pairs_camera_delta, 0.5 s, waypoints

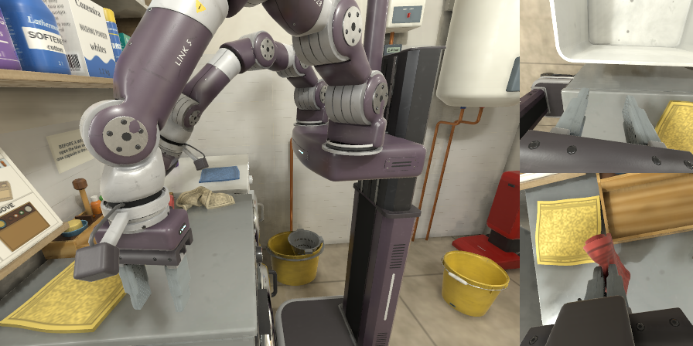R -273 50 581, -45 85 28, -4 -33 94, 8. L -134 168 317, 5 94 34, -99 1 11, 48. Base. Camera 416, -4 -94 -34

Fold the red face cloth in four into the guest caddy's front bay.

R: position x=-104 y=-18 z=+65 rotation rx=-0.1 ry=-1.5 rz=+2.7 grip=-3 | L: position x=+0 y=+0 z=+0 rotation rx=+0.0 ry=+0.0 rz=-0.1 | base forward=+0 left=+0 turn_left=+0.0
